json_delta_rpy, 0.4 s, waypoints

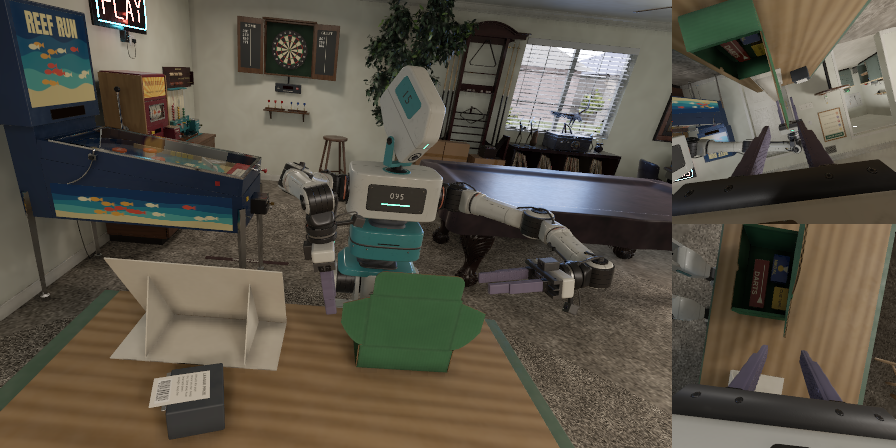R 615 -218 1038, -1 19 -98, 100 1 -1, 59. L 608 154 1112, 1 -98 -18, 99 -1 11, 50. Base. Camera 1369 -259 1548, -92 4 -38, 1 100 9

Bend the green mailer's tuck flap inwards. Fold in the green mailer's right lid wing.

{"right": {"position": {"x": 0.1, "y": 0.1, "z": 0.3}}, "left": {"position": {"x": 4.4, "y": -2.4, "z": 2.5}, "rotation": {"roll": -2.3, "pitch": 6.8, "yaw": 0.9}}}
